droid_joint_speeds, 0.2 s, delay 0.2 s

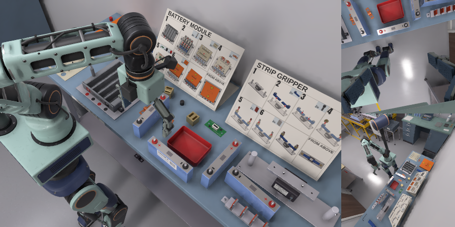R joints -33 -37 -65 109 -33 88 -27, 181 -308 1258, 0 0 -100, 2 -100 0, 137. Torso joints 449. Base. Camera -124 -682 1914, 44 41 -80, 68 -74 0

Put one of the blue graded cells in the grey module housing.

[-0.76, -0.19, -0.67, -0.31, -0.31, -0.06, -0.63, 0.14, 0.000, 0.000, 0.000, 0.00]
